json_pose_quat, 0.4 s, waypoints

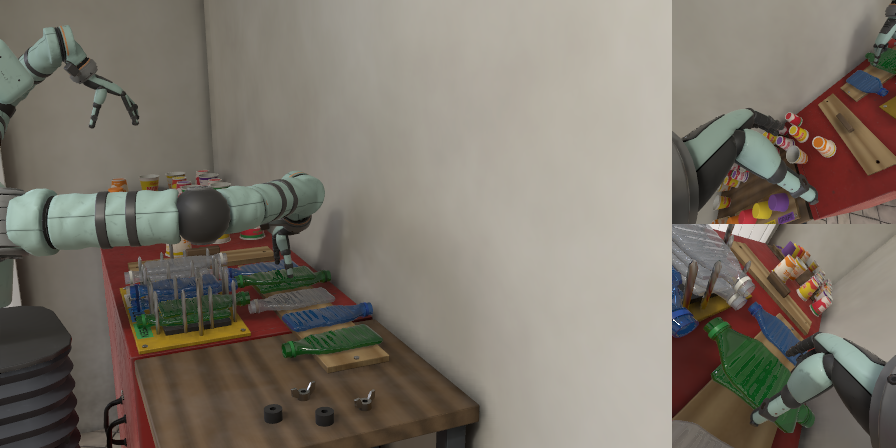R 613 -148 55, 0 1 -100, 21 98 1, 58, tips 13 -9 104, 12 88 104, 5 36 62. L 398 250 341, 0 0 -100, -100 0 0, 81, tips 13 10 103, 18 -89 104, 3 -90 105. Base. Camera -54 -1397 506, 52 82 -25, 84 -54 -2
{"right": {"position": [0.613, -0.148, 0.055], "rotation": [0.001, 0.106, 0.994, 0.003], "gripper": 0.058, "thumb": [0.013, -0.009, 0.104], "index": [0.012, 0.088, 0.104], "middle": [0.005, 0.036, 0.062]}, "left": {"position": [0.398, 0.250, 0.341], "rotation": [0.001, 0.707, -0.707, 0.000], "gripper": 0.081, "thumb": [0.013, 0.010, 0.103], "index": [0.018, -0.089, 0.104], "middle": [0.003, -0.090, 0.105]}, "base": [0.000, 0.000, 0.000]}

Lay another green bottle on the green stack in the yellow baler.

{"right": {"position": [0.613, -0.148, 0.040], "rotation": [0.001, 0.107, 0.994, 0.003], "index": [0.012, 0.088, 0.105], "middle": [0.005, 0.037, 0.062]}, "left": {"rotation": [0.002, 0.707, -0.707, 0.001]}}
